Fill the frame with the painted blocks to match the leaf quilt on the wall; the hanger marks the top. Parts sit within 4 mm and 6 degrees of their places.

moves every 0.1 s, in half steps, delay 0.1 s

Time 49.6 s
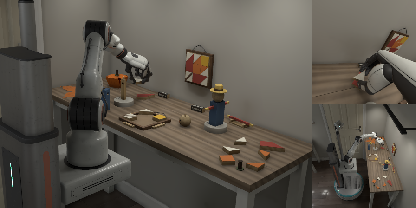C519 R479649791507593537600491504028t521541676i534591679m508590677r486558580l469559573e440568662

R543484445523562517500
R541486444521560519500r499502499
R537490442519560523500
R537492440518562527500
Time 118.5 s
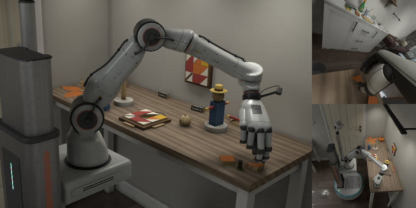C519 R592662594500600501503501400042t521535677i534598678m509598678r486557594l470555584e492560608

R498510500
R498524500
R498532500
R498532498t500503500i500497500m500497500
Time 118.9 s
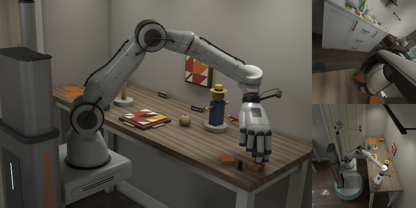C519 R592666594500600501503501400042t521535677i534598678m509598678r486557594l470555584e493561608

R496526498t500509500i500492500m500492500
R496518500t500512500i500488500m500488500
R498508500t500512500i500488500m500488500
Rt500501500i499499500m500499500
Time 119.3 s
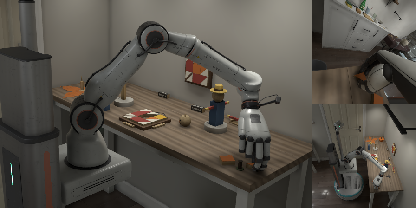C519 R592671594500600501503501400022t521544677i534588678m509588678r486557594l470555584e495562609

Rt501505498i499500499m500500499r500500498l501500498
Rt501510496i499498498m500498497r500500496l501501496
Ri499496498r500500496
Rt501509497i499493498m500494498r500500496l501501496
